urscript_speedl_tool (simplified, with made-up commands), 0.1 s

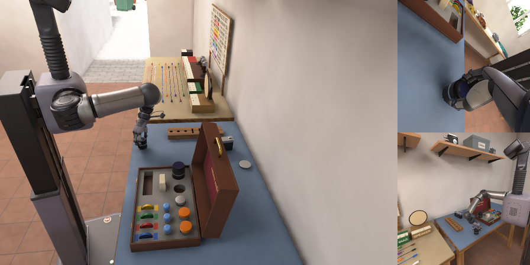R -259 760 1037, 0 100 0, -40 0 -92, 40, tips 13 11 105, 20 63 106, 5 64 106, -8 34 51. Base. Camera 803, 2 56 83, 100 -4 0

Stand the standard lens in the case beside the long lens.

speedl(in_tool([0.008, -0.002, -0.036, 0.00, 0.00, 0.00]), a=5)
rq_move(175)
set_thumb([0.000, 0.000, 0.000])
set_index([0.000, 0.000, 0.000])
set_middle([0.000, 0.000, 0.000])
set_ring([0.000, 0.000, 0.000])
set_base([0.000, 0.000, 0.00])
